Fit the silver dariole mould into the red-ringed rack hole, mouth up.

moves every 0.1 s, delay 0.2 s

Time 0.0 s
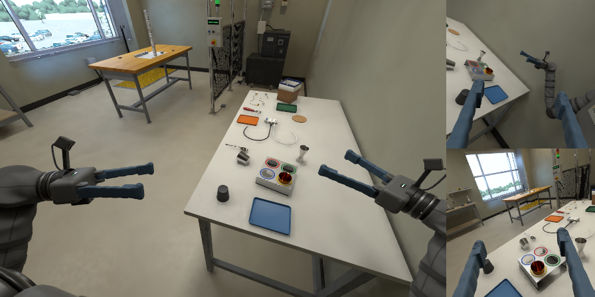C539 R582588342446510583584508554124e586639236 L456580318597510520523457413124e389627241

hold
L501500503499499500500
L503501507498498501500
L508503516495497502500
L514505526492494504500
L520506538488492505500
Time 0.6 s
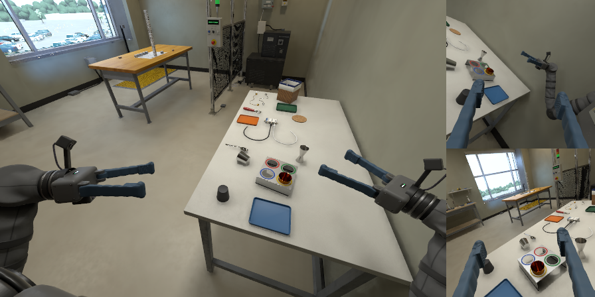C539 R582588342446510583584508554124e586639236 L457580319597511521524456413124e389627242

L525508548484489507500
L528509555482487507500e488484554
L530510558481486508500e490481560
L530510559481486508500e494478564
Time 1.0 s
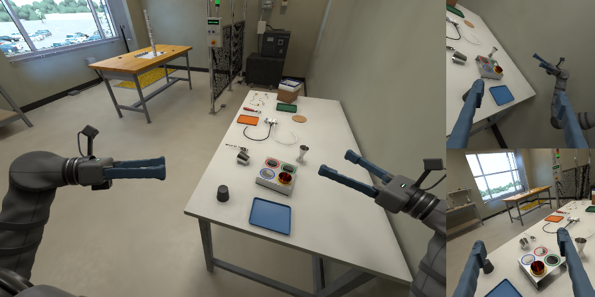C539 R581593343446510583584508554124e585645237 L463587333594520527534446423124e385630253

L530510560481485508500e497473567
L530510560481485508500e502471568
L530510560481485509500e509470569
L529510560481485509500e518470570
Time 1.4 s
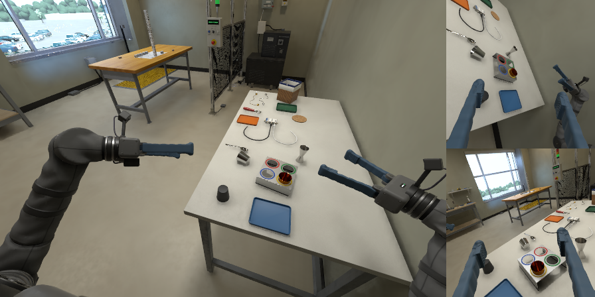C539 R581588342446510583584508554124e586639236 L474585351587535534549435443124e383617272

L529510560480485509500e526471568
L530509559480485508500e533471566
L530509559481485508500e540471563
L530510558481485509500e544471558
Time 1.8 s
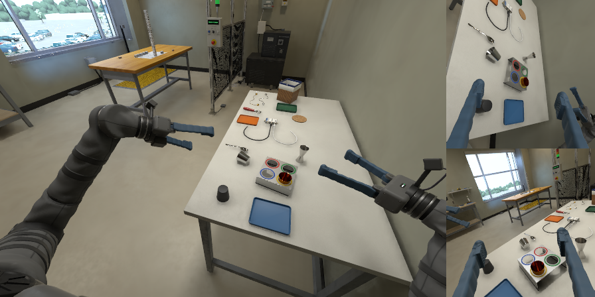C539 R581588342446510583584508554124e586639236 L484589371577551537563430467124e387608295

L530512556481485509460
L529516551482485508460
L528522544483484508460
L526529536485482508460
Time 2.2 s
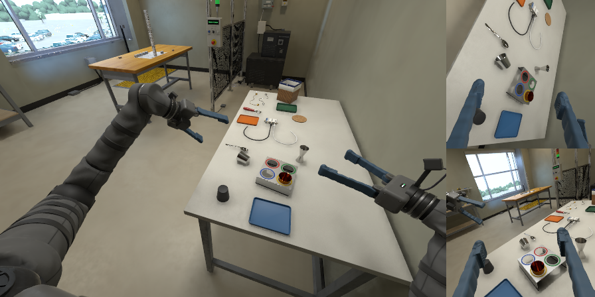C539 R582588342446510583584508554124e586639236 L493593390566566535572431493124e401598315

L525536529486480508470e534483522
L524541523487480508500e528482518
L523544520487479508500e526481517
L522546519488479508500e529481516
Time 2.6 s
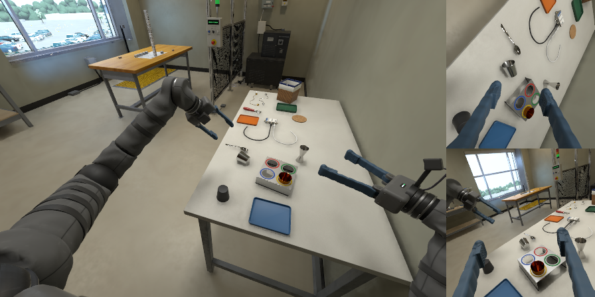C539 R581588342446510583584508554124e586639236 L502602401553578534577439520068e415592325

L522546518488479507500e533480516
L521546518488479507500e538479515
L521545518488479507500e545479514
L520542516488481507500e549480512
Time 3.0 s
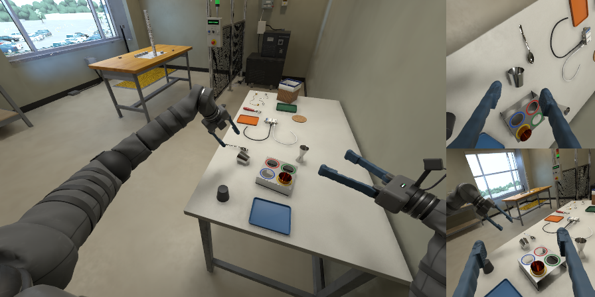C539 R581588342446510583584508554124e586639236 L509617408538587532574450546068e425585331

L517537515490483506500e549481509
L513528511492487505500e542486505
L509520508495490504500e532491502
L506511504
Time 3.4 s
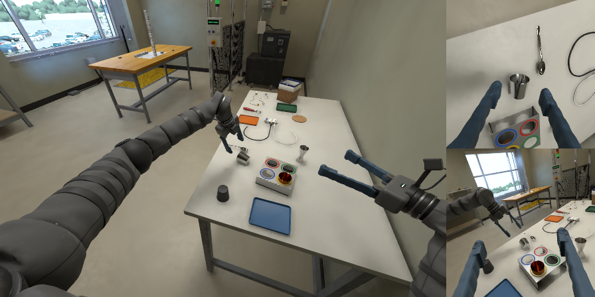C539 R581588342446510583584508554124e586639236 L516631413525593526565463567068e440578335

L503506502
hold
hold
hold
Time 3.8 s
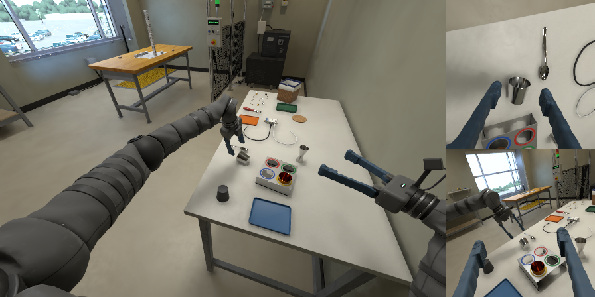C539 R581588342446510583584508554124e586639236 L517635415521595525561467572068e448576336

L502507501500499500500
L504516502
L507529505500499501500
L508537507
L509538507
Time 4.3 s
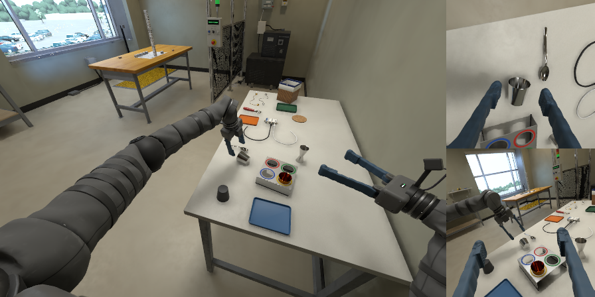C539 R582588342446510583584508554124e586639236 L518637415521595525561467572068e450577336

L507533507
L505523506
L503515504
hold
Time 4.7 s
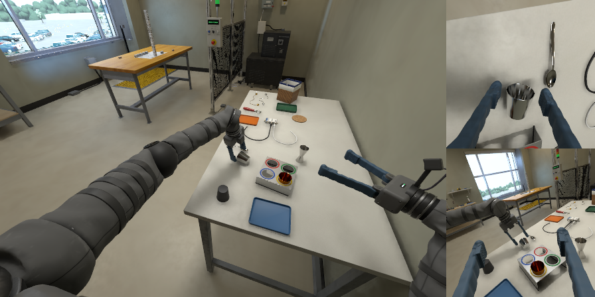C539 R581588342446510583584508554124e586639236 L521649417520595525561468573068e459580333

hold
hold
L500500500500500500460
L500500500500500500460
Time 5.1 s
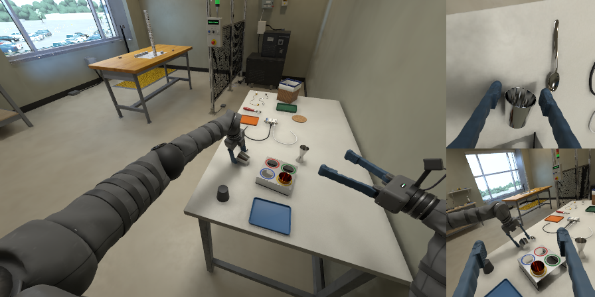C539 R582588342446510583584508554124e586639236 L521652418520595525561468573068e463580333

L500500500500500500460
hold
hold
L500500500500500500460
L500500500500500500490
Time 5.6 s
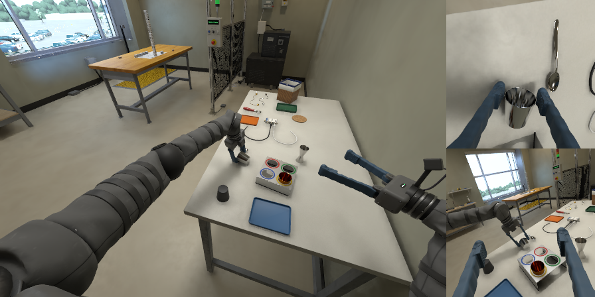C539 R582588342446510583584508554124e586639236 L521652418520595525561468572053e463580333

L500500500500500500490
L500500500500500500490
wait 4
L501493499501501500500
L503484499503503500500
L505473499506507500500
L508466499509511499500
L510469499512514498500
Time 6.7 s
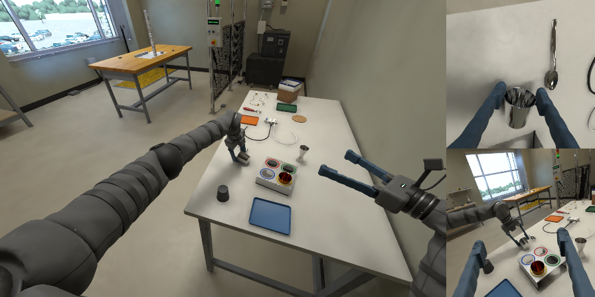C539 R581588342446510583584508554124e586639236 L522650418520594526562467571052e461580333

L510477499514517497500
L510486499515519497500
L510490500515519497500
L511491500515519497500
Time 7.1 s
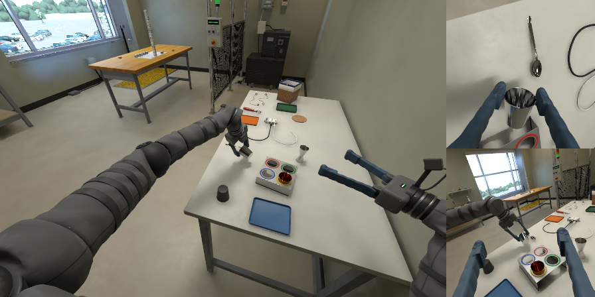C539 R582588342445510583584508554124e586639236 L525641418526590535570458557052e451581334

L511492500515520497500
L511492500515520497500
L510492500515520497500
L511492500515520497500
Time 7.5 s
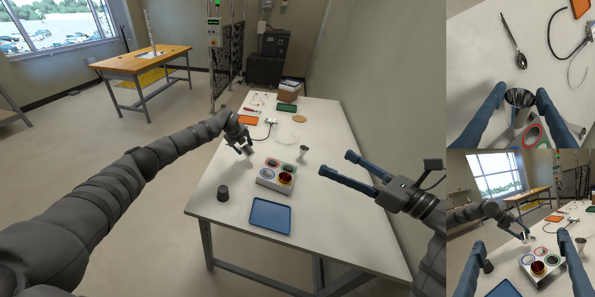C539 R582588342445510583584508554124e586639236 L528638418537583542579448533052e443585333

L511492500516520497500
L511492500516520497500
L511492499516520497500
L510492499516519497500
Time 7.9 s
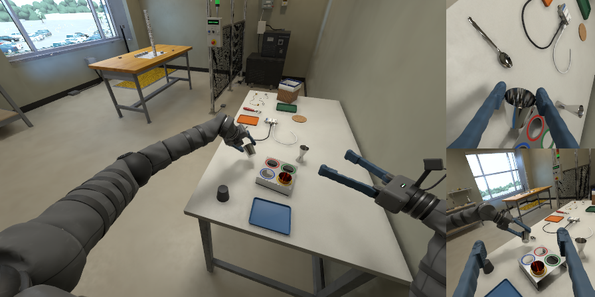C539 R582588342445510583584508554124e586639236 L532635418549574546582443504052e438588332

L511493498516519496500
L513493496516518496500
L515493493517517496500
L516494490518517496500
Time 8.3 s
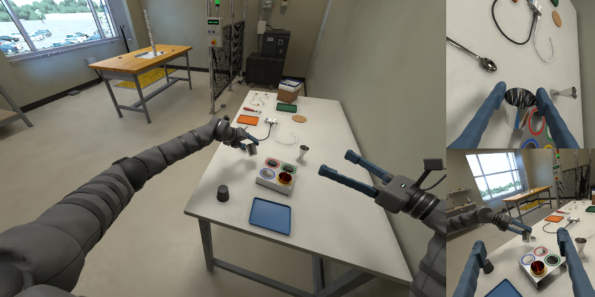C539 R582588342446510583584508554124e586639236 L535632417562564546578442476052e434591330

L518494488519516496500
L518495487519516495500
L519494487519515495500
L518495486519515495500
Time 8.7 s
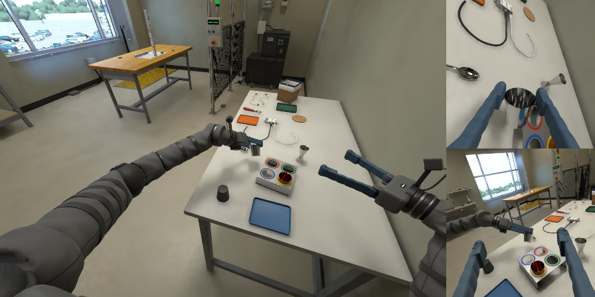C539 R582588342446510583584508554124e586639236 L541630415573552545568447450052e433595328

L518495486520515495500
L518495486520516495500
L519494486520516495500
L519494485520516495500
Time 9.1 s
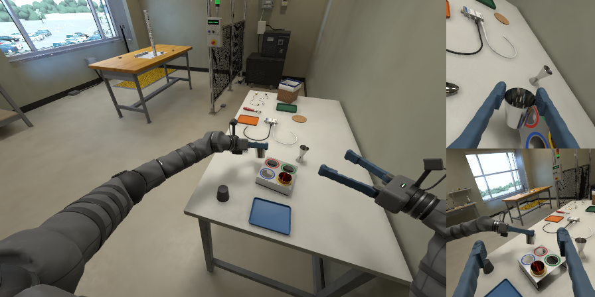C539 R582588342446510583584508554124e586639236 L547629410583539541555457429052e433600325

L518495485520515495500
L518495485520516495500
L518495485519516495500
L518495486519515495500
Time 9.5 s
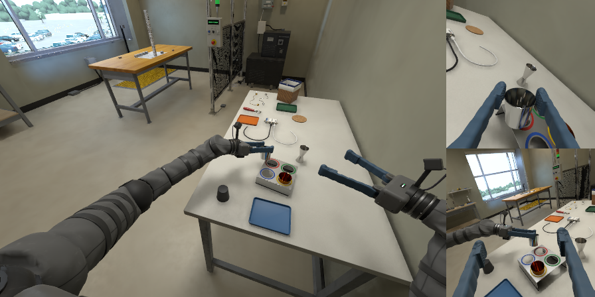C539 R582588342446510583584508554124e586639236 L553627406591526532539472412052e438606322

L517496486518514496500
L514496488515511496500
L510497492511508497500
L506498495506505498500
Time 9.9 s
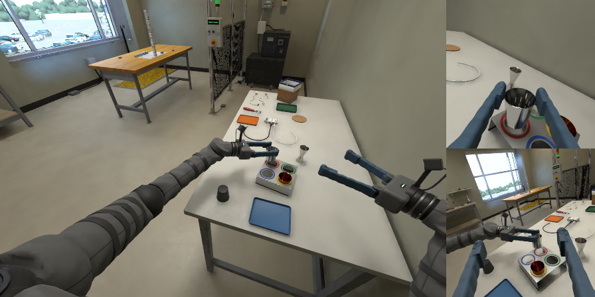C539 R582588342446510583584508554124e586639236 L559626401597515520522490403052e447609320

hold
hold
hold
hold
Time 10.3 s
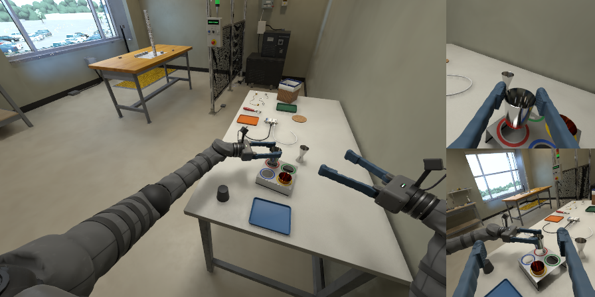C539 R581588342446510583584508554124e586639236 L561625399598511514514499401052e451608320

L500503500501500501500
L500507500
L499514500502501502500
L500521500
L500527501
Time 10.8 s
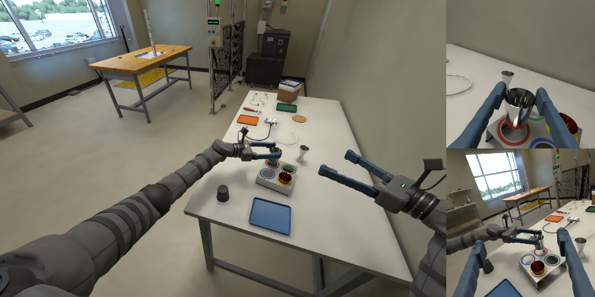C539 R582588342446510583584508554124e586639236 L561626399598512514514500401052e451608320

L500529501
L499526501
L500522500
L500516500
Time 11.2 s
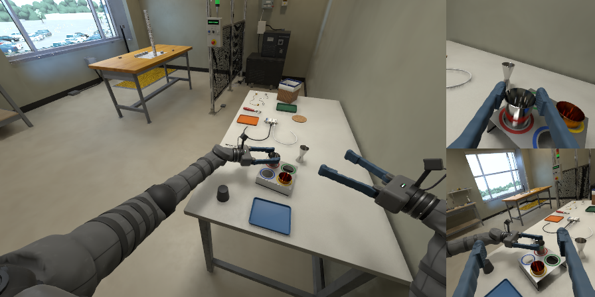C539 R581588342446510583584508554124e586639236 L561635399598512513513501401052e455608320

L500511500
L500507500
L500504500
L500503500
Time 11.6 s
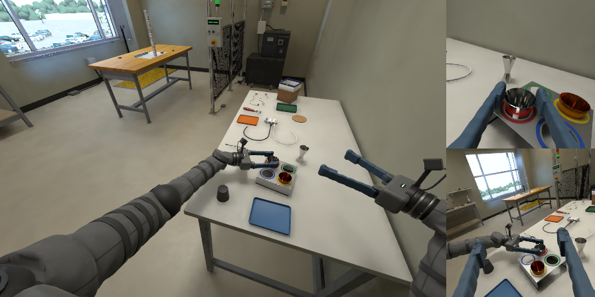C539 R581588342446510583584508554124e586639236 L561640399598512513513501401052e459607320

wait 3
L499501500
L499502500
L499503500
L499504500
L500500500
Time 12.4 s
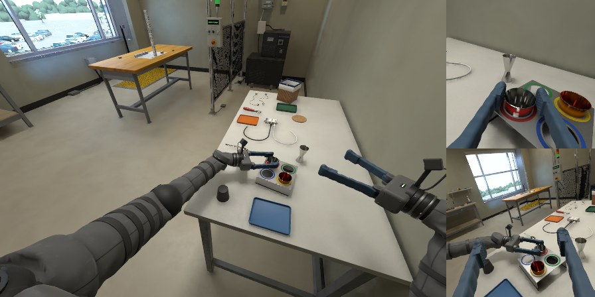C539 R582588342446510583584508554124e586639236 L561640399598512513513501401052e459607320

hold
hold
hold
hold
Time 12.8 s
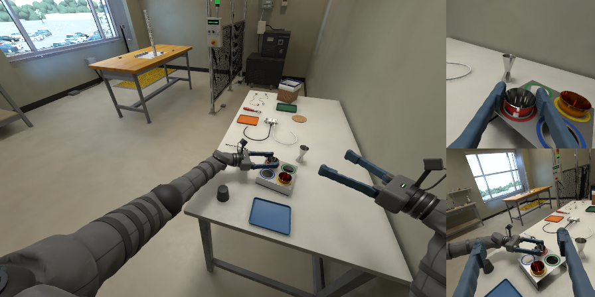C539 R581588342446510583584508554124e586639236 L561640399598512513513501401052e460607320

hold
L499500501500500500524
hold
hold
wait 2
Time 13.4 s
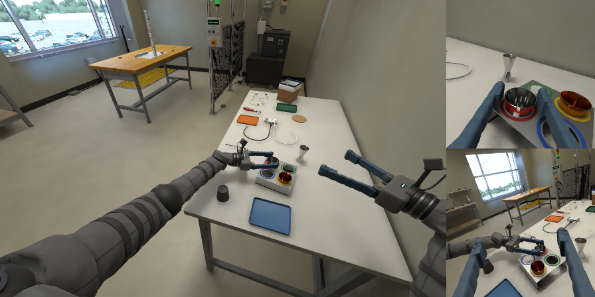C539 R581588342446510583584508554124e586639236 L561641399598513513513501401068e459607320

L498497499
L495493499
L487485498
L480477498500500500540
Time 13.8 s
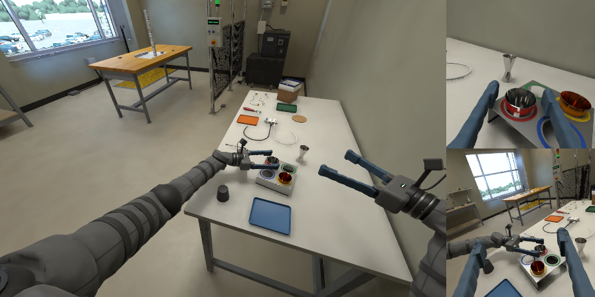C539 R582588342446510583584508554124e586639236 L561640399598512513513501401076e459607320

L473468497500500500540
L470463495500500500540
L474466495500500500540
L480475495500501499519
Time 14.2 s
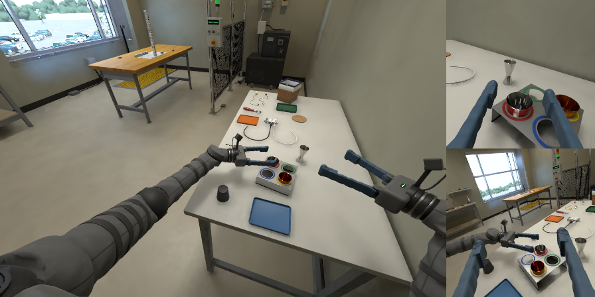C539 R582588342445510583584508554124e586639236 L554632398598513514514501401092e449610319

L489485497500501499500
L494492499
hold
hold
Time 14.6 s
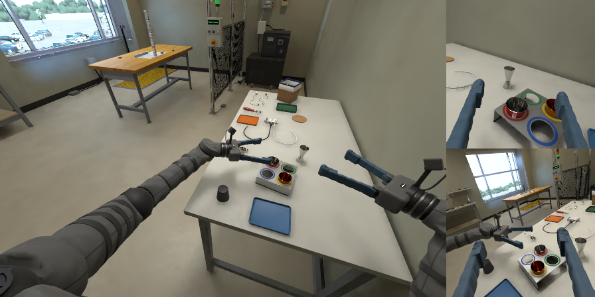C539 R582588342445510583584508554124e586639236 L548624397598513513513501401124e438610319

hold
hold
hold
hold
